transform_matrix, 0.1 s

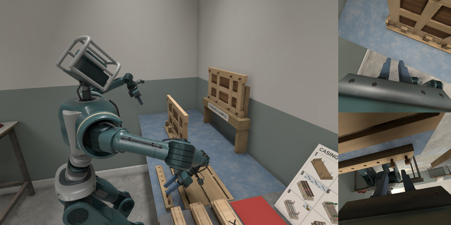R 284 -277 72, -75 19 -63, -25 -97 1, 35. L 407 401 298, 40 10 -91, -7 -99 -14, 22. Base. Camera -16 -929 692, 42 85 -33, 89 -45 -3
right matrix: 0.611 -0.251 -0.751 0.284 -0.163 -0.968 0.191 -0.277 -0.775 0.005 -0.632 0.072; gripper: 0.035
left matrix: 0.914 -0.067 0.401 0.407 -0.116 -0.988 0.100 0.401 0.390 -0.138 -0.911 0.298; gripper: 0.022
base: 0.000 0.000 0.000

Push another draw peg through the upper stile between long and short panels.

right matrix: 0.617 -0.247 -0.747 0.284 -0.158 -0.969 0.189 -0.277 -0.771 0.001 -0.637 0.055; gripper: 0.024
